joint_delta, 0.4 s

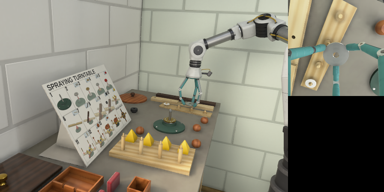R joints 115 18 -124 84 -67 66 120, 570 -5 858, 0 0 -100, -43 90 0, 51, tips 0 -32 198, 28 15 199, -28 16 199. Torso joints 286. Base. Camera -296 874 1270, 79 -53 -30, -54 -84 5

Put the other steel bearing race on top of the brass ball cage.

R523388535484541517588485t500510498i484493496m516490495 T502 B500500500
